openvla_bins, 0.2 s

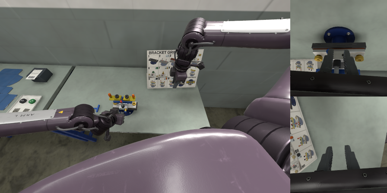R 174 -73 575, 0 54 84, -4 84 -54, 25. L -156 106 597, 11 -4 99, -98 -17 10, 21. Base. Camera 676, 0 -54 -84

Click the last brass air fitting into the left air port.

127 128 128 128 128 128 59 106 130 126 97 137 160 64 128 128 128
